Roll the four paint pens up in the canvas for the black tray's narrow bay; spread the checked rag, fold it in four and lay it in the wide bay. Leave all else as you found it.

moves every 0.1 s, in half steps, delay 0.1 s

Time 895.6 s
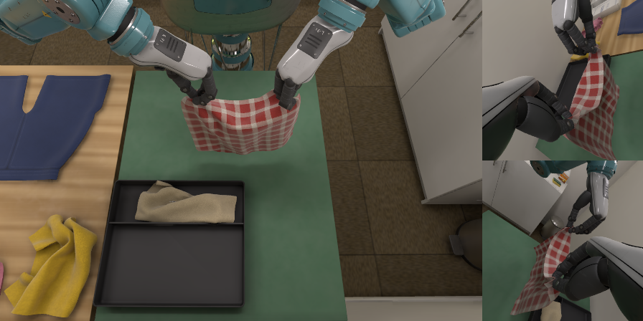C567 R479603325500600500598500480000t516545622i522555625m504553623e401589359 L521603325500600500563500577000t516458623i520444626m504447624e584598375

hold
hold
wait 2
R500508491 L501508489
R499516479 L500518478
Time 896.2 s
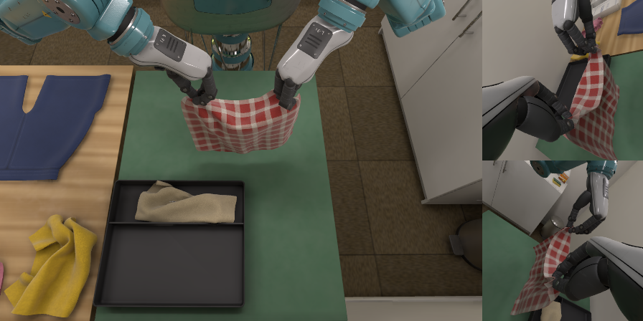C567 R479603325500600500598500480000t516545622i522555625m504553623e401589359 L521603325500600500563500577000t516458623i520444626m504447624e584598375

R501530464 L500532466
R501542455 L500542457
R500548457 L500546457
R499548468 L500548466
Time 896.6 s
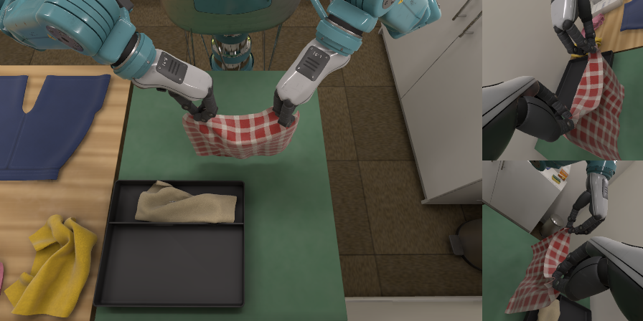C567 R479609319500600501598500481000t516545622i522555625m504553623e403591359 L521609318500600500563500577000t516458623i520444626m504447624e583600376

R498544490 L501544489
R500538513 L500538513
R500532538497500501500 L500530538
R501526559 L500528561
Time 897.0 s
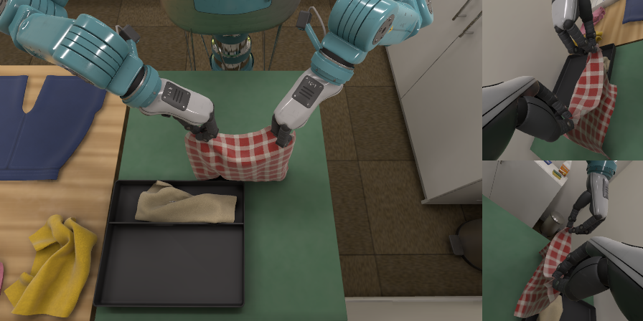C567 R479619316500600501598500481000t516545622i522555625m504553623e403595360 L521619315500600500563500577000t516458623i520444626m504447624e583604378

R500530574 L502532575
R501540581 L503540581
R501554581 L501554581
R501566580 L500566579
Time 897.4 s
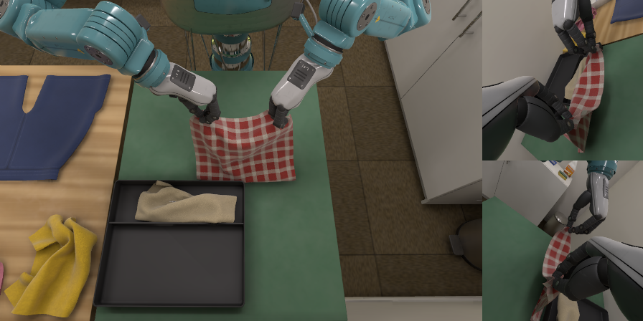C567 R479626331500600499598500481000t516545622i522555625m504553623e396600367 L521626330500600499563501577000t516458623i520444626m504447624e588611387

R500574579 L500574579
R501578577 L501578580502500501500
R502580578 L502580578
R500582579 L501582577
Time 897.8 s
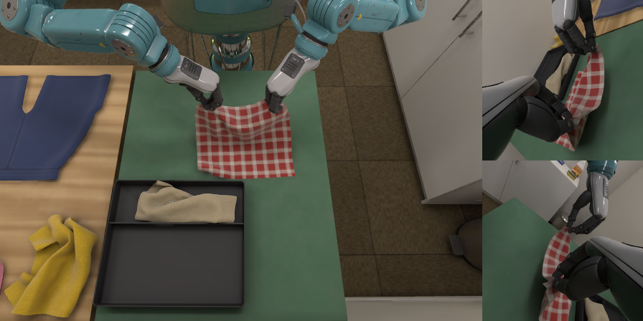C567 R479641348500600500598500480000t516545622i522555625m504553623e390608378 L521641348500600499563501577000t516458623i520444626m504447624e594619403

R500580579 L501580577
R501574577 L501574577
R502560573 L501560572
R500546565 L500546565
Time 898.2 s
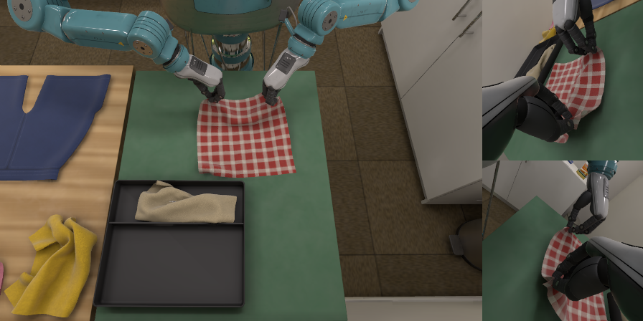C567 R479658365500600500598500480000t516545622i522555625m504553623e387615390 L521658364500600500563500577000t516458623i520444626m504447624e598623420

R499532549 L501532550
R501522532 L501522532
R501520512 L500522513
R500520500 L500522500
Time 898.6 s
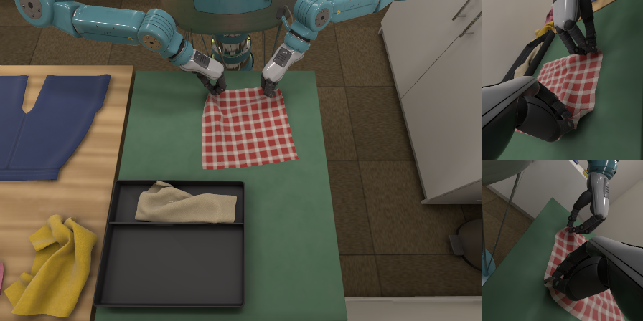C567 R479666376500600500598500481000t516545622i522555625m504553623e386618398 L521666376500600500563501577000t516458623i520444626m504447624e600623431

R499514497 L500514496
hold
hold
hold
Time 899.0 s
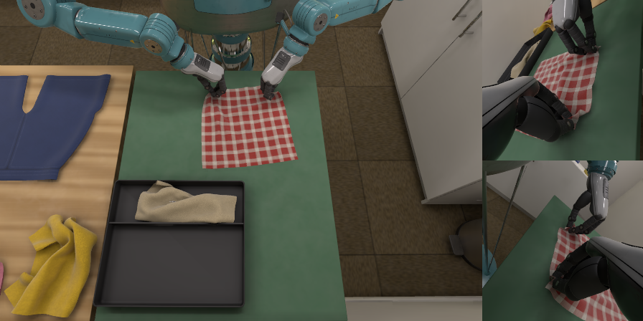C567 R479669376500600500598500481000t516545622i522555625m504553623e386619398 L521669375500600500563500577000t516458623i520444626m504447624e599624431

R501504498 L500504500
R498508499 L500508500
R493508501t501506497i498492497m501500500 L504508505t500491497i500508496m500501499
R486504502t500498500i499498499m500503501 L510504512t499499500i501502499m500498501
R480504503t500486502i499508500m500511502 L512504515t499511502i501492500m500489501
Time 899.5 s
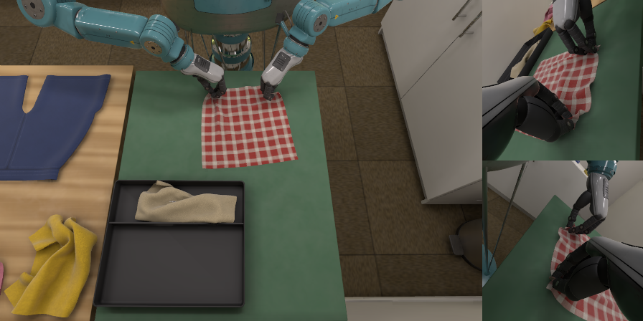C567 R479670376500600500598499481000t516545622i522555625m504553623e386618399 L521670376499600500563501577000t516458623i520444626m504447624e600623432

R479504505t500490503i500503500m500506502 L512504515t499508502i501497500m500495501
R482502504t500486502i500509500m500509501 L512504515t499513501i501491500m500491500e515488506
R482504504t500487501i500513500m500510500 L511504513t500513500i501488499m500490500e513488505
R487504502t500482500i500519499m500514500 L507504508t500517500i500482499m500485500
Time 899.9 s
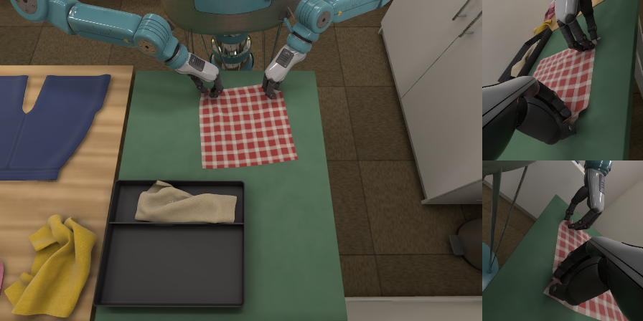C567 R475670376501600500598499481013t515533625i521561626m504561626e382616400 L524670379499600499563501577013t515466624i521438626m504439625e603621434

R493500501t500482500i500518499 L504500505t500516500i500483499
R497490501t500484499i500513498 L502490501t500514500i499491500m500492500
R496474498i500501500 L503474499t500508500i500501501m501495501
R493458492t500501500i500495501 L509458496t500499500i500505501m500499500
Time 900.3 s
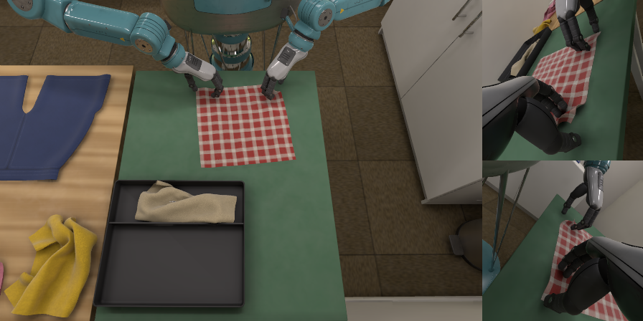C567 R473669377500600500598500481048t515515624i521581624m504575626e381615400 L525669380500600500563500577046t515484624i521420624m504425625e604620434

R487452486t500505501i500493502 L516452490t500496500
R479462480t500506501 L525462486
R475476478i500498500 L529476483m500501500
R483488485t500502500 L520488488t500499500
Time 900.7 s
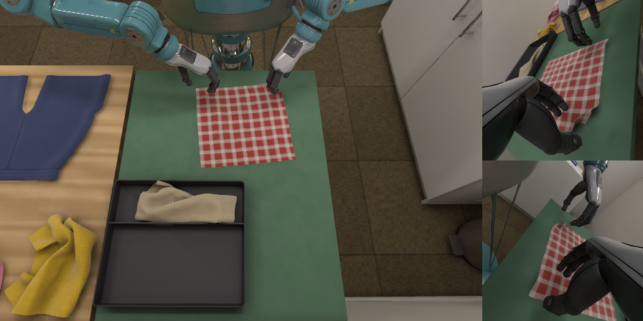C567 R471660374500600500598500481044t515516624i521576626m504575626e378610398 L528660378500600500563500578044t515483624i521424625m504424625e607616432

hold
hold
hold
R503500490500512500500t500499500i500501500m500501500 L498500490500490500500i500499500m500499500
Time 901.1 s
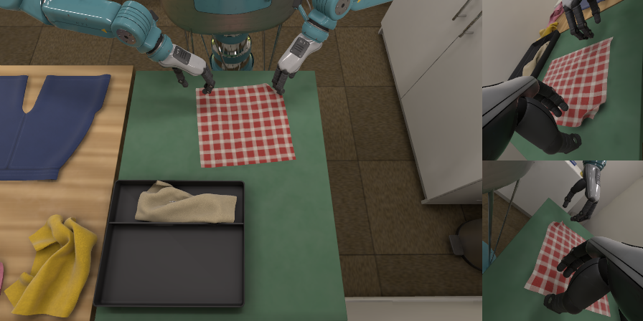C567 R468659372500600500598500481042t515518625i521575625m504575626e376608397 L531659376500600500563500577043t515482624i521424625m504424625e609614431

R507500479501528498500 L499500477500478500500
R508502468501544498500 L497502462500466500500
R510502460500554500500 L495502453498458499500
R514502455498560499500 L493502449498454499500
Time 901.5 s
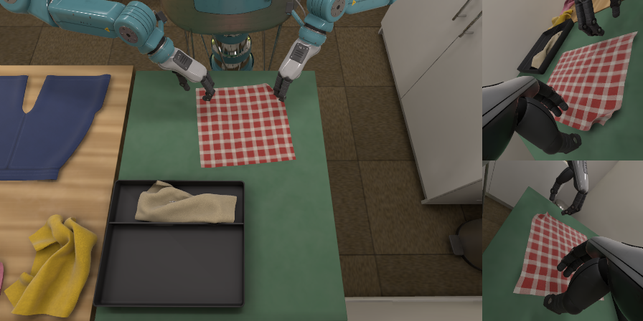C567 R470659367501600500591499458044t515517625i521576625m504576626e378611399 L530659370499600500547500588044t515482624i521424625m504424625e605619430

R515502454498562499500e545548510 L493504449497454501500
R512502455497562501500 L495508448497452501500
R512504455497560501500 L496512451498452499500
R512508455498560499500 L494520459498454499500
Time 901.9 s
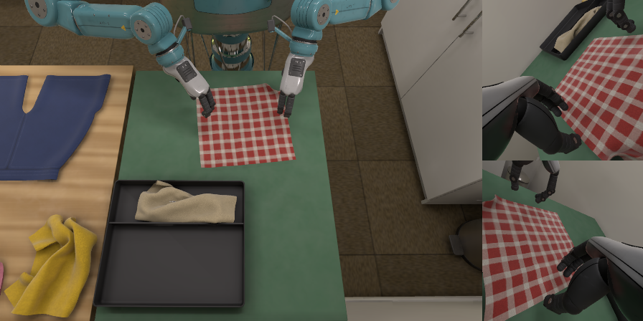C567 R473659356501600499558499419044t515517625i521576625m504576626e391624402 L529661358499600499509501600044t515482624i521424625m504424625e588631427

R513512457500562500500 L494528468498456499500e444524491
R511520465499562502500 L498522483498472499500e467512494
R509530473497556501500 L501510494e489504499
R505536487497536501500 L502516501
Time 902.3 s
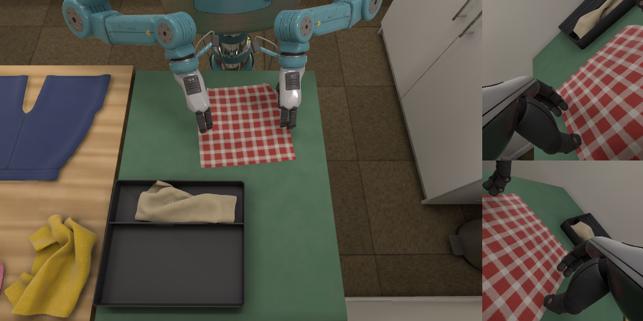C567 R475663348501600499522499402044t515517625i521576625m504576626e403631403 L528665353500600498488502599044t515482624i521424625m504424625e580634425

R502536496 L500528500
R500530500 L500528500
R500522500 L500522500
hold
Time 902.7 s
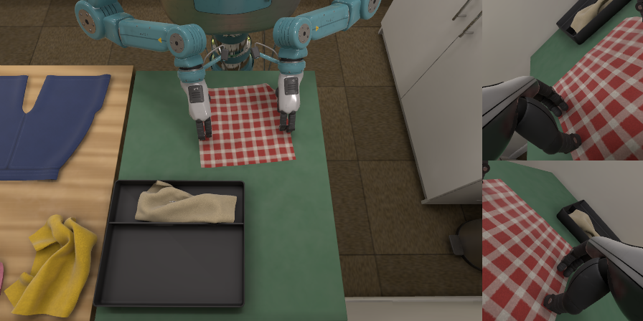C567 R476670347501600498511498401044t515517625i521576625m504576626e408634407 L528670353500600498488502599044t515482624i521424625m504424625e580634427

hold
Lt500501500
hold
Rt501501500 Lt500501501
hold
R500502500t501503500i500498500m500497500 L500502500t500498501i500503500m500503500
Rt501505500i500497500 Lt501495500m500502500
